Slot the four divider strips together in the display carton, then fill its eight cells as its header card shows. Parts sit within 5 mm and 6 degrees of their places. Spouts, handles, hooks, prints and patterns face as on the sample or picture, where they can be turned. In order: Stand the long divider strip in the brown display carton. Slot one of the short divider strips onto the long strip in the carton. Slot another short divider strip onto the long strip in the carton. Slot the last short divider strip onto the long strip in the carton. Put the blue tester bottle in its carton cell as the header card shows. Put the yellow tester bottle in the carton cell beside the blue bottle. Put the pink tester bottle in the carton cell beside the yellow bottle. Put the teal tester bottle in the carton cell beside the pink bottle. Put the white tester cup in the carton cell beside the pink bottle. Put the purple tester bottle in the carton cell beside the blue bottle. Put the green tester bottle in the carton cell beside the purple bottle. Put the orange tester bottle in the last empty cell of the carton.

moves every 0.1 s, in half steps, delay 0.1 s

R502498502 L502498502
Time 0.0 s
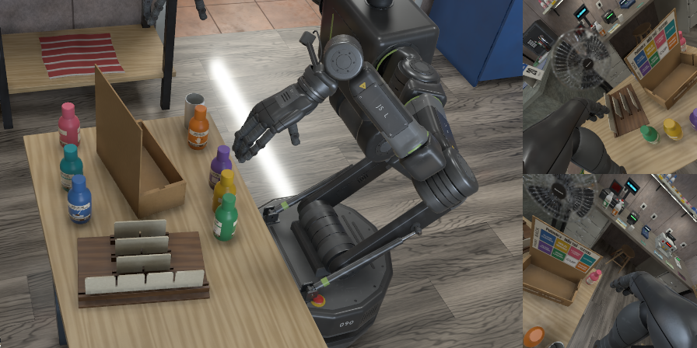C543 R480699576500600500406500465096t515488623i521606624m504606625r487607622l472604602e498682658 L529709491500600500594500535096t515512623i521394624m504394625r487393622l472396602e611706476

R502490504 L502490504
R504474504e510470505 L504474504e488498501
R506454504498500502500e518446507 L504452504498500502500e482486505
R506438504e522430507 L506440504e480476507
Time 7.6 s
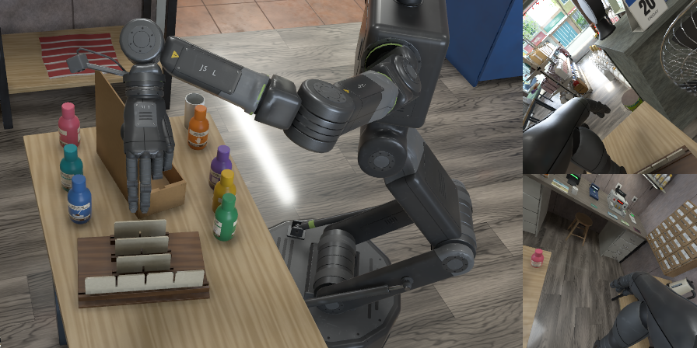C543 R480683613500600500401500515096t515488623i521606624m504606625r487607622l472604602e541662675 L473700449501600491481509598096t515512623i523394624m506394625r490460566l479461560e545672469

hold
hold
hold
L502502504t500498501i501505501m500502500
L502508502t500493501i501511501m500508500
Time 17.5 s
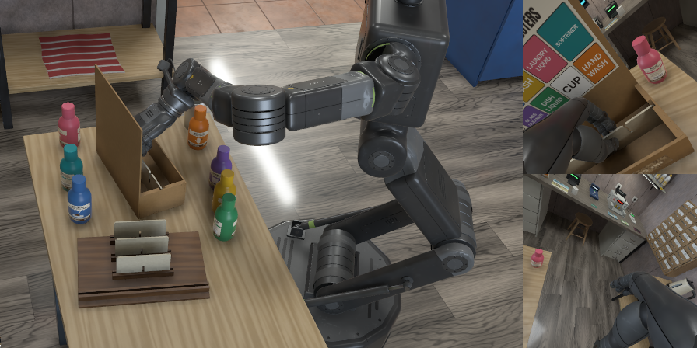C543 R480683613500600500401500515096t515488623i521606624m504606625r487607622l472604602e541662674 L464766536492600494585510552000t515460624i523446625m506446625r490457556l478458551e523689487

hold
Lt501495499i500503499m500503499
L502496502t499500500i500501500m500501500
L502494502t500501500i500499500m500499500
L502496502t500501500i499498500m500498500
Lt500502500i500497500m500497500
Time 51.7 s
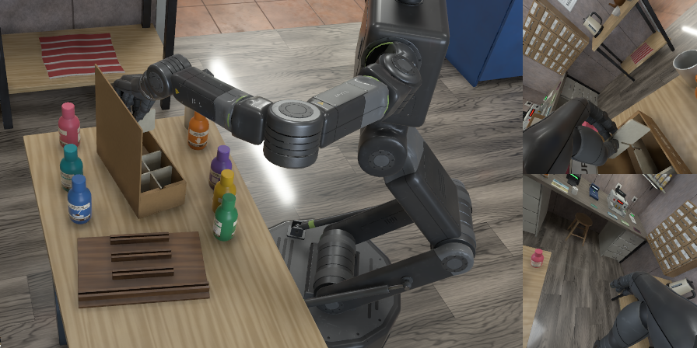C543 R480683613500600500401500515096t515488623i521606624m504606625r487607622l472604602e541662675 L461745545480598499552509415000t515462624i524448625m506448625r490457556l478458550e537685471

hold
hold
L498500500498502500500t500486495i498506497m500508496
L494504498t500485495i498507497
L492506496500504500500
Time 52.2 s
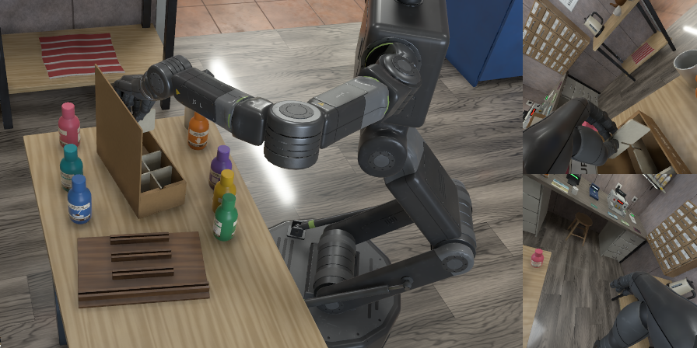C543 R480683613500600500401500515096t515488623i521606624m504606625r487607622l472604602e541662675 L461745544480598498551509414000t514462624i523448625m506449625r490457556l478458550e536685472

L494506496500504500500
L498508498
L500512500
L502518502
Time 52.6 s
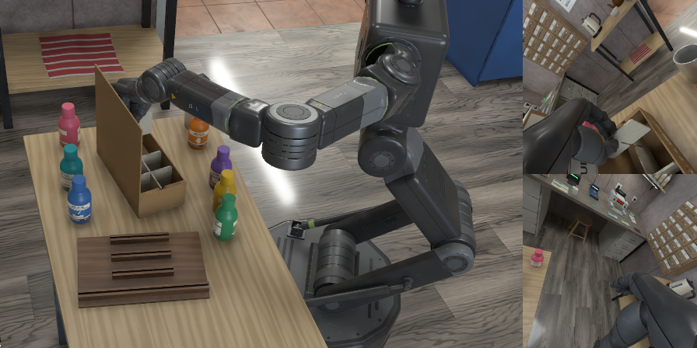C543 R480683613500600500401500515096t515488623i521606624m504606625r487607622l472604602e541662675 L459747543481598499549509413000t514461624i523448625m507448625r490457556l478458550e536687472

L502522502
L504528502
L504532502
L504532502
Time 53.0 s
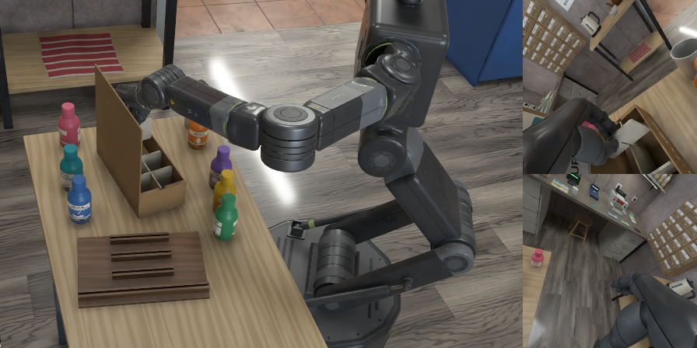C543 R480683613500600500401500515096t515488623i521606624m504606625r487607622l472604602e541662675 L459752543480598499549509414000t514461624i523448625m507448625r490457556l478458550e535689472

L504530500e494504506
L502526500
L502522500
L502514502
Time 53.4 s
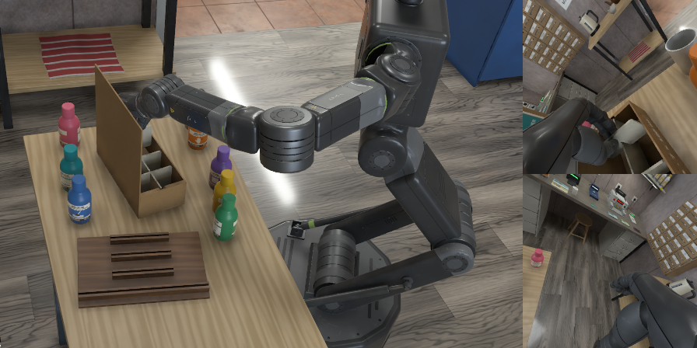C543 R480683613500600500401500515096t515488623i521606624m504606625r487607622l472604602e541661675 L459757543480598499549509414000t514461624i523448625m507448625r490457556l478458550e534689473

hold
hold
L504500500
hold
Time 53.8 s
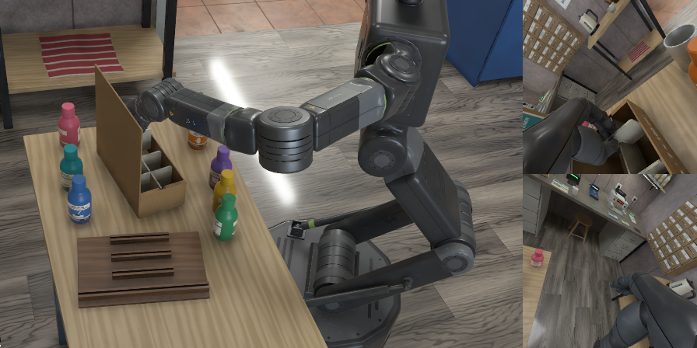C543 R480683613500600500401500515096t515488623i521606624m504606625r487607622l472604602e541661675 L459758544480598499549509414000t514461624i523448625m507448625r490457556l478458550e534690473

Lt501493498i500503499m499504498
L502498502t500501500i500501500m500501500
L502496502i500499500m500499500
Lt500501500i499498500m500498500
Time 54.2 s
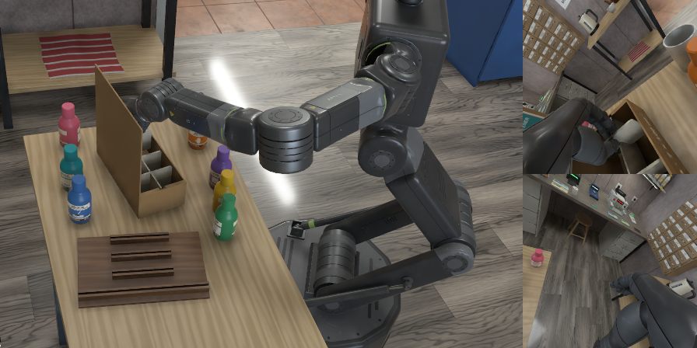C543 R480683613500600500401500515096t515488623i521606624m504606625r487607622l472604602e541661675 L460758543480598499549509414000t514463624i524448625m506448625r490457556l478458550e534690473

Lt500501500i500497500m500497500
Lt500502500i500497500m500497500
L506496506t500505500i500494500m500493500r500500503l500502503
L515496511500498500500i500494500r500501504l500501503
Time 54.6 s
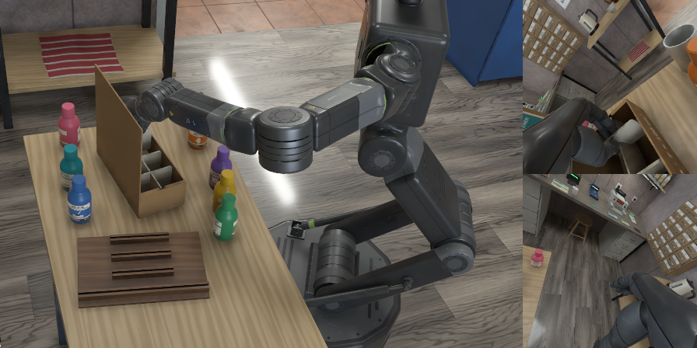C543 R480683613500600500401500515096t515488623i521606624m504606625r487607622l472604602e541661675 L460758543481598499549509414005t514465624i523444625m507444625r490457556l478458550e534690473

L525496516t501502500r500502507l501502506
L529496518500496500500m500498500l500501503
L523496515r500500504
L513496509r500500502l500500502
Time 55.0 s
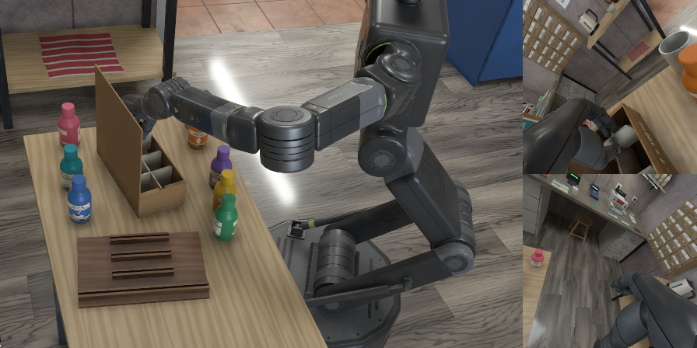C543 R480683613500600500401500515096t515488623i521606624m504606625r487607622l472604602e541661675 L464758546481598498551509414013t515468624i523439625m506439625r490459563l478460556e535688472

Lr500500502
hold
Lr500500502l500500502
Lt500498500i501501500m500503500l501501502
Lt500496500i501504500m500505500
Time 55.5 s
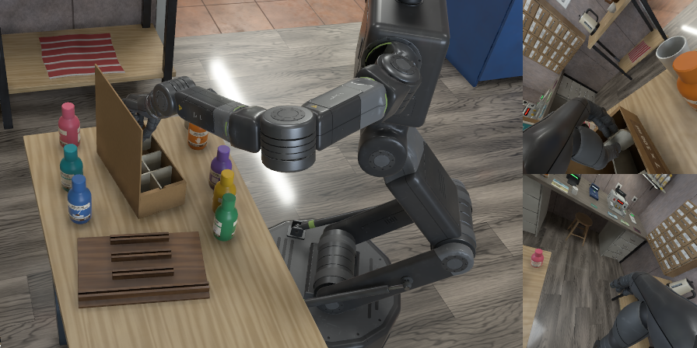C543 R480683613500600500401500515096t515488623i521606624m504606625r487607622l472604602e541661675 L464758547481598498551509415013t515468624i523439625m506439625r490459566l478460558e535688472

Lm500505500
Lt500496500i500504500m500505500
Lt500496500i499504500m500505500
Li500504500m500505500
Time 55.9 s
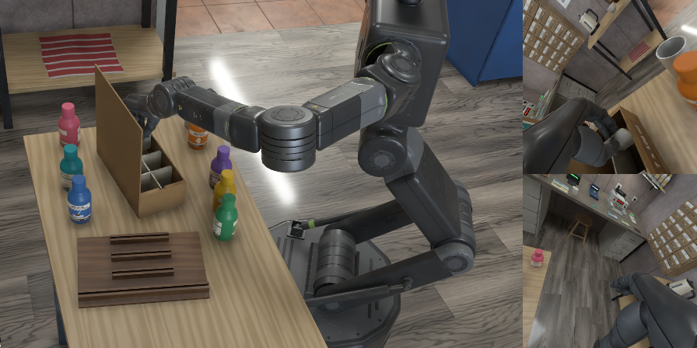C543 R480683613500600500401500515096t515488623i521606624m504606625r487607622l472604602e541661675 L464758547481598498551509415004t515463624i524443625m506445625r490459566l479461560e535688472

Lt500496500i500504500m500504500
Lt499500500m500501499
L502500502t501492497i499503499m499504498r500500499l500500499
L502508502t502484493i498506497m499507495r500500497l500500498
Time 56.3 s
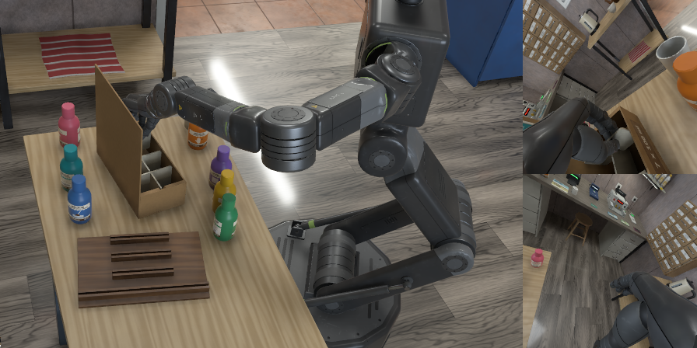C543 R480683613500600500401500515096t515488623i521606624m504606625r487607622l472604602e541661675 L464758547481598498551509415001t515463625i524447626m507447626r490459566l479461560e535688472

L502516502500500498500t503478491i497508496m499510495l501500497
L502524500t502480492r500500497
L502530500i498509496r500500497l501499497
L502530500500500498500
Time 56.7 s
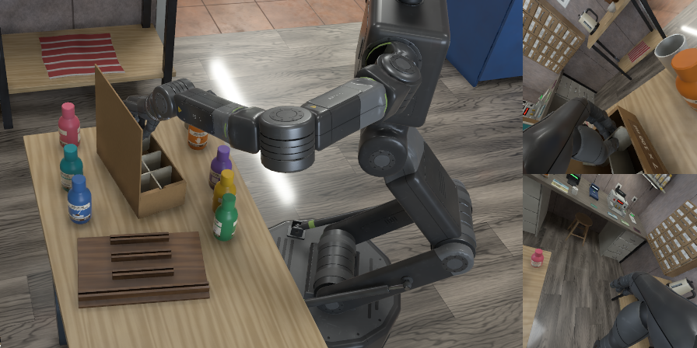C543 R480683613500600500401500515096t515488623i521606624m504606625r487607622l472604602e541661675 L464761547481598499551509415000t515460624i523446625m507448625r490459563l480461557e534690473

L502524500r500500497l500500498
L502516500r500500497l500500498
L504510500
Lr500499497l500499498
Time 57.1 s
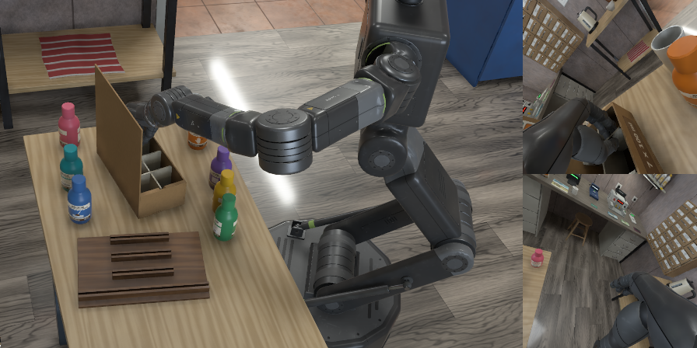C543 R480683613500600500401500515096t515488623i521606624m504606625r487607622l472604602e541661674 L464764547482598499551509415000t515460624i523447625m507448625r491460560l479461554e534691473

hold
hold
L506504496498512498500r499499498l500499499
L508500495500524500500
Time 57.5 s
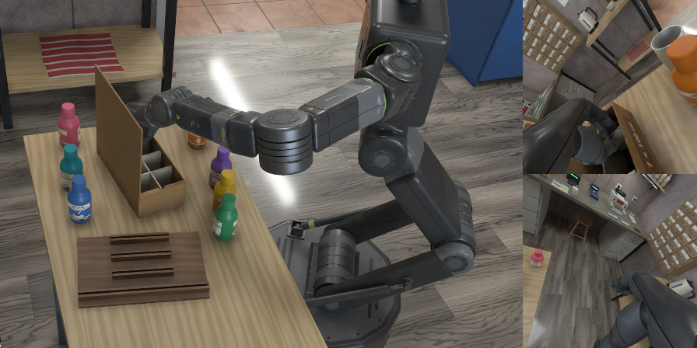C543 R480683613500600500401500515096t515488623i521606624m504606625r487607622l472604602e541662674 L464764547482598499550509414000t515460624i523447625m507448625r490458557l479459552e534691473

L506500494500522500500
L506500498500512500500
hold
hold
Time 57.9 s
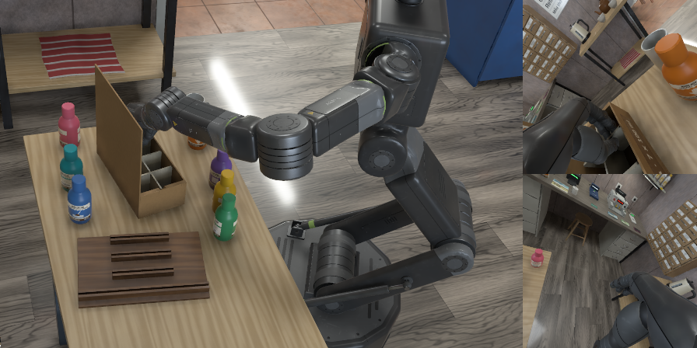C543 R480683613500600500401500515096t515488623i521606624m504606625r487607622l472604602e541661674 L465764546482598501541509409000t516460624i523446625m507448625r490458556l478459551e535693472

hold
L504498500t501491497i499505498m499505498
L504496502t500499500i500501500m500501500
Lt500501500i500499500m500499500
L502498502t500501500i500498500m500498500
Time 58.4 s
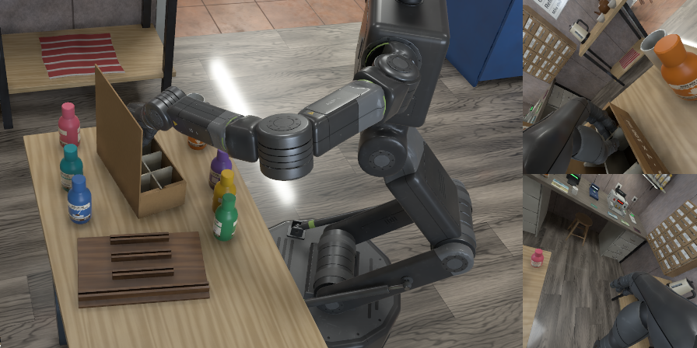C543 R480683613500600500401500515096t515488623i521606624m504606625r487607622l472604602e541661675 L465764546482598501541509409000t515461624i524445625m506447626r490458556l478459551e535693472

L502498500t500502499i500498499m500498499
L504496498t500502500i500497500m500497500
L504482498t500509500i500491500m500489500r500500503l500500502e502488498
L504464500t500514500i500486500m500485500r500501504l500501503
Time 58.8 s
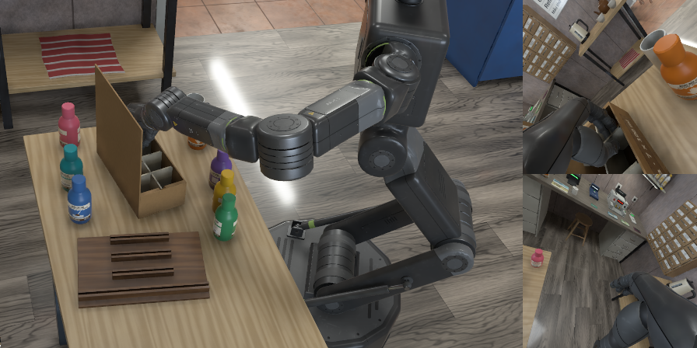C543 R480683613500600500401500515096t515488623i521606624m504606625r487607622l472604602e541662675 L465763545482598501541508409008t515465624i524441625m507442625r490458557l478459551e535693472

L502432500t500517500i500484500m500482500r500502507l501502504
L504404500l501502505
L502382496r500500504l500500503
L503374490r500500502l500500503e518458493
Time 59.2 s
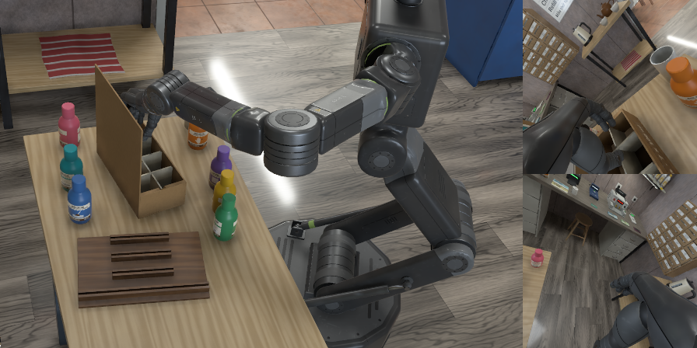C543 R480683613500600500401500515096t515488623i521606624m504606625r487607622l472604602e541662675 L465748545482598501541509409041t515481624i524425625m507425625r490460564l479461557e538687470

L499374482r500500502
L496372476r500500502
L488378463l500500501
L483384455
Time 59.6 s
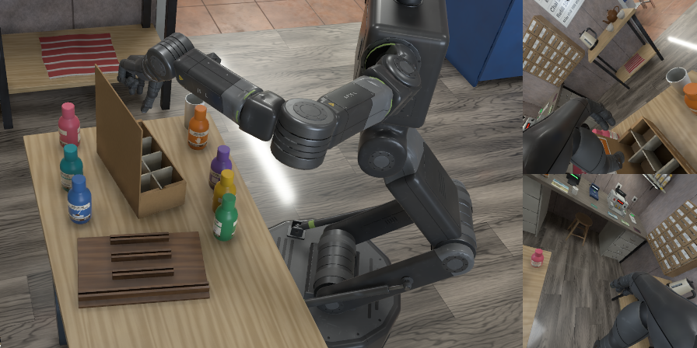C543 R480683613500600500401500515096t515488623i521606624m504606625r487607622l472604602e541662674 L464724540482598501541509409042t515482624i524425625m507424625r490460566l478461559e541681469

L479404447498500502500e506472502
L476424442498502504500
L466448432493504512500
L461468423491508519500
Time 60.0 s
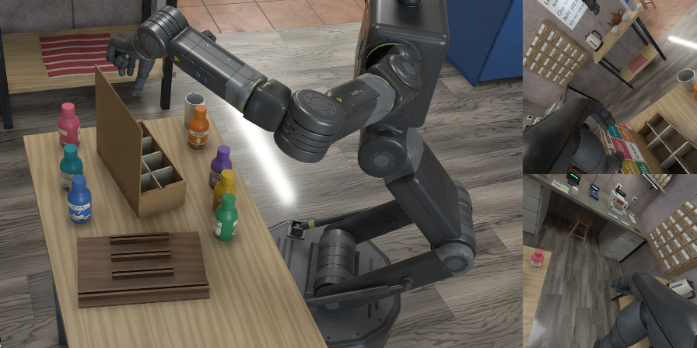C543 R480683613500600500401500515096t515488623i521606624m504606625r487607622l472604602e541662674 L459709529479598500540509409042t515482624i524425625m507424625r490460566l478461559e542677469

L453500413484510525500
L450530411484512531500
L449564419482512531500
L454584429484512531500e509534487
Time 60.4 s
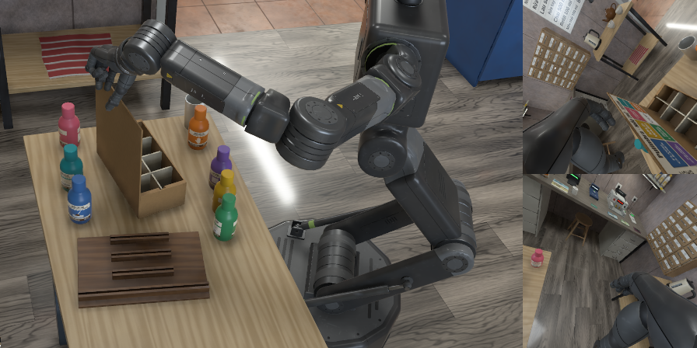C543 R480683613500600500401500515096t515488623i521606624m504606625r487607622l472604602e541662675 L448713512461592493531506405042t515482624i524425625m507424625r490460566l478461559e543682466

L464600444484512527500
L473610454486512527500
L484608463486510525500
L492598465488510523500
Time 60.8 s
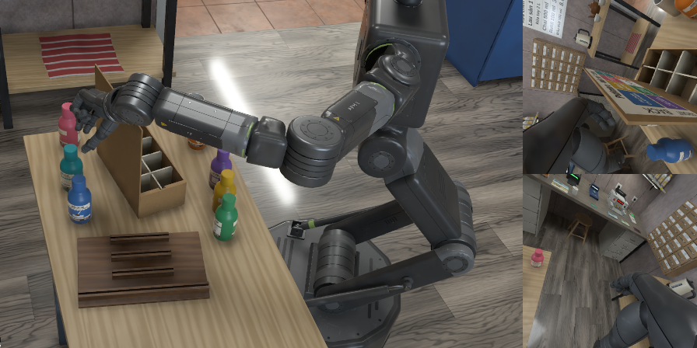C543 R480683613500600500401500515096t515488623i521606624m504606625r487607622l472604602e541662675 L441733502446583489524502403042t515482624i524425625m507424625r490460566l478461559e545690464

L500572472491508519500
L501546480493506514500
L503518490
hold
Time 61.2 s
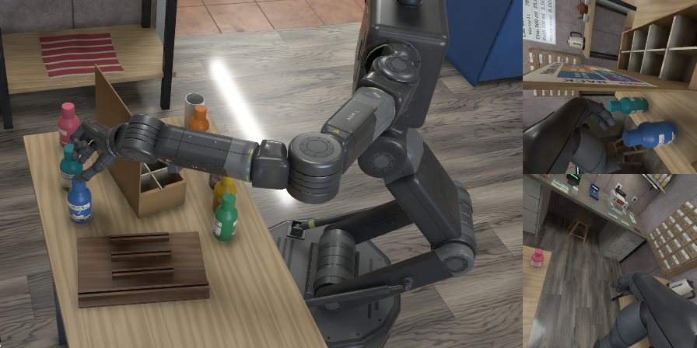C543 R480683613500600500401500515096t515488623i521606624m504606625r487607622l472604602e541662675 L441744498438577487519499402042t515482624i524425625m507424625r490460566l478461559e547695462

L502496502500500502500
hold
hold
hold
L504504502t500496500i500504500m500505500
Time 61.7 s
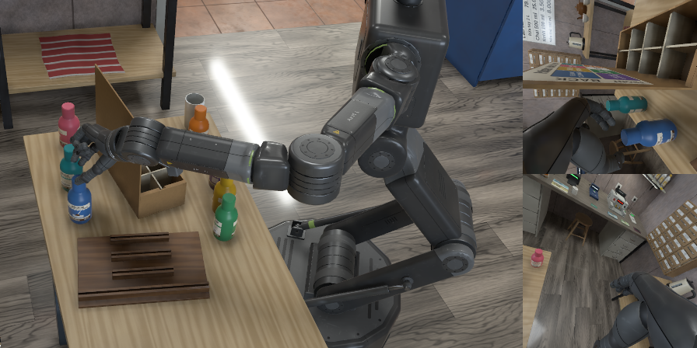C543 R480683613500600500401500515096t515488623i521606624m504606625r487607622l472604602e541662675 L441744498437577487519500402042t515482624i524425625m507424625r490460566l478461559e548695462

L504514502
L504528502i500504500m500505500
L502538502t500497500i500504500m500505500
L502534502i500504500m500505500e496504504
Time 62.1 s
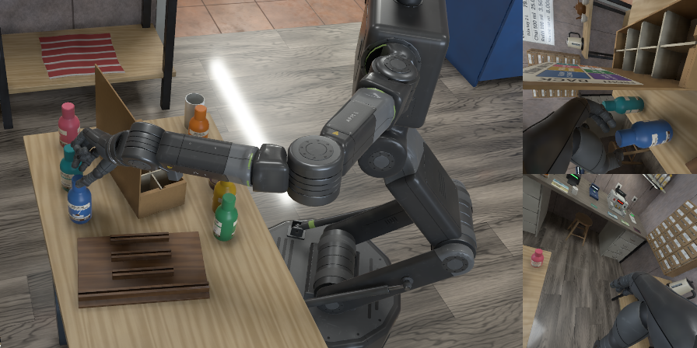C543 R480683613500600500401500515096t515488623i521606624m504606625r487607622l472604602e541662675 L441749498437577487519500402033t515478624i524430625m507430625r490460566l478461559e547697462

L502526500t500497500i500504500m500505500e494504504
Lt500497500i500504500m500505500
Lt500497500i500504500m500505500
Lt500497500i500504500m499500500
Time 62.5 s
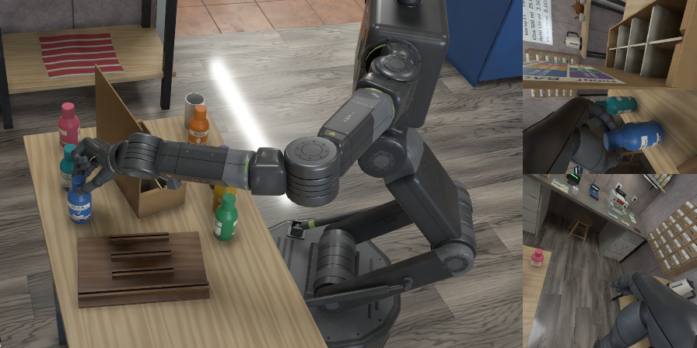C543 R480683613500600500401500515096t515488623i521606624m504606625r487607622l472604602e541662675 L441753498437577487519500402025t516475624i524435625m507436626r490460566l478461559e547697463

Lt499501500i500504500
Lt500499500i500499500m500502499
Lt500493498i499502499m500506498r500500499l501500499
L502492502t501486497i499504499m500508498r500500497l501500497
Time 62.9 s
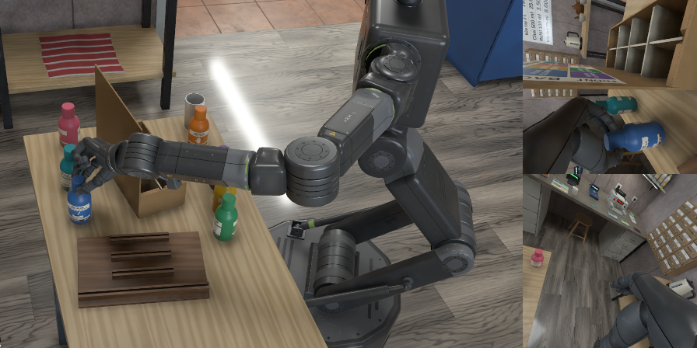C543 R480683613500600500401500515096t515488623i521606624m504606625r487607622l472604602e541662675 L441753498437577487519500402024t515475624i524436625m506437625r490460566l478461559e547697463

L504484500t501486497i499506499m500507498
L506466492m500507497r500500497
L511448479t500487497i499507498m500509497r500500497l501499498
L527436456t500486497l501499498
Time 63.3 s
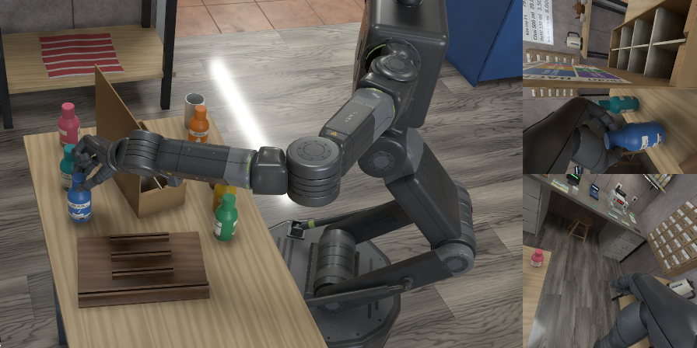C543 R480683613500600500401500515096t515488623i521606624m504606625r487607622l472604602e541662675 L441748496437577487519500402022t516474624i523436625m506437625r490460562l479460556e548696462

L548432437t500485496r500500497l500499498
L573438430l500500498
L592448440m499509496r500499497l500500498
L607460459
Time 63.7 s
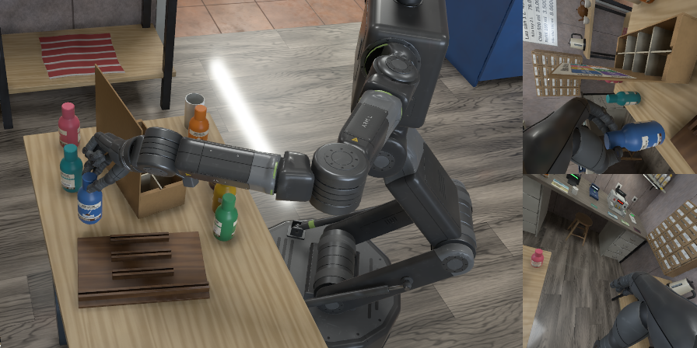C543 R480683613500600500401500515096t515488623i521606624m504606625r487607622l472604602e541662675 L453737484437576487519500402022t516474624i523437625m506437626r490460559l479460553e562695455

L615468481r500499498l500499498
L616476509
L612482533500498500500r500499498
L592486560502496500500
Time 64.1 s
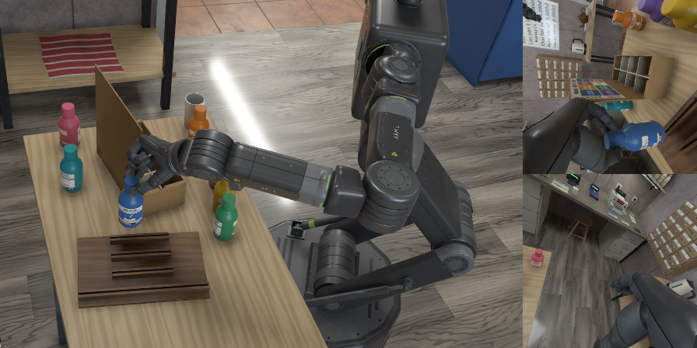C543 R480683613500600500401500515096t515488623i521606624m504606625r487607622l472604602e541662675 L472733482437576487520500402021t516474624i523437625m506438626r490459557l478459551e577696451

L569488579502496500500e548510495
L532488594504494502500e508504499
L502490602504490504500e474498500
L475494603506486506500
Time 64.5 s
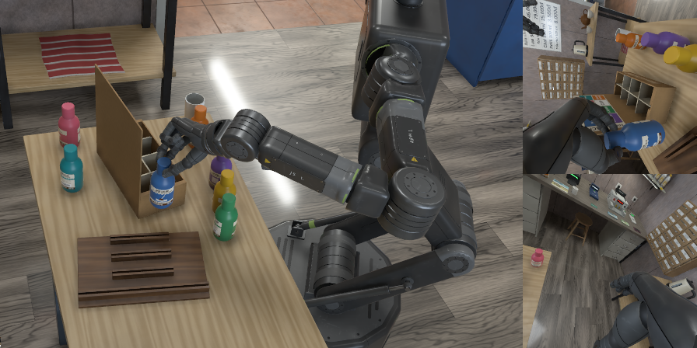C543 R480683613500600500401500515096t515488623i521606624m504606625r487607622l472604602e541662675 L482731499436575485524502403021t516474624i523437625m506438626r490458556l478459551e586697450

L462498590505482508500
L466504560505482508500
L478506535505484508500
hold
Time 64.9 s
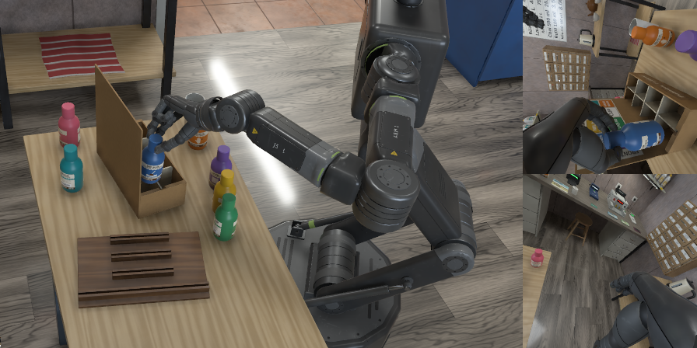C543 R480683613500600500401500515096t515488623i521606624m504606625r487607622l472604602e541662675 L476732511435573480535506406021t516474624i523437625m506438626r490458556l478459551e576696451

hold
L504496500500500502500
hold
hold
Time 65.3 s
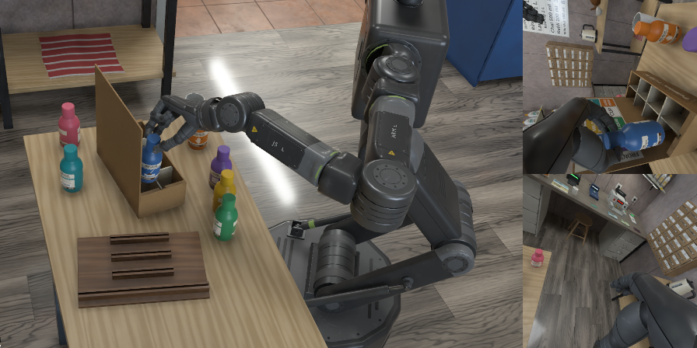C543 R480683613500600500401500515096t515488623i521606624m504606625r487607622l472604602e541662674 L476732511434572480536507407021t516474624i523437625m506438626r490458556l478459551e576696451

hold
L494504498500500498500
L488510495
L488516495500500498500
L496516498
